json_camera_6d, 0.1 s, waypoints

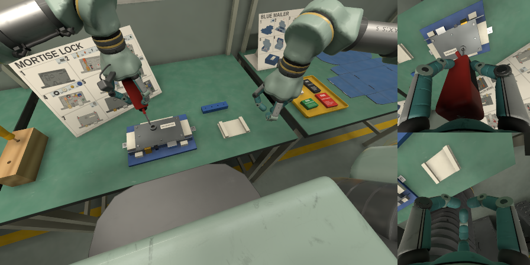R 220 -64 490, 0 57 82, 73 56 -38, 15, tips 0 -15 132, 14 8 132, -13 8 133. L -190 -107 468, 2 56 83, -89 38 -24, 39, tips 0 23 145, 24 -14 146, -27 -16 146. Base. Camera 536, 0 -57 -82
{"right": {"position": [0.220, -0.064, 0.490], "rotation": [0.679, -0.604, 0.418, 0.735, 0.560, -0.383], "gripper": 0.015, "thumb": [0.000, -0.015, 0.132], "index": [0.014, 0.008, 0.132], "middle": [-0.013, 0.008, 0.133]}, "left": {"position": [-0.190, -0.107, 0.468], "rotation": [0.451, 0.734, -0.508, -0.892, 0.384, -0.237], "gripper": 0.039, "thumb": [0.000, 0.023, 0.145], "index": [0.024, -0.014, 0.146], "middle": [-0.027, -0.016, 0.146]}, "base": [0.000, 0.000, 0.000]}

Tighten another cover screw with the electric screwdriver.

{"right": {"position": [0.220, -0.064, 0.491], "rotation": [0.678, -0.605, 0.416, 0.735, 0.561, -0.382], "gripper": 0.015, "thumb": [0.000, -0.015, 0.132], "index": [0.014, 0.008, 0.133], "middle": [-0.013, 0.007, 0.133]}, "left": {"position": [-0.107, -0.092, 0.457], "rotation": [0.084, 0.818, -0.569, -0.996, 0.082, -0.029], "gripper": 0.024, "thumb": [-0.001, 0.004, 0.137], "index": [-0.018, -0.001, 0.118], "middle": [0.015, 0.000, 0.119]}, "base": [0.000, 0.000, 0.001]}
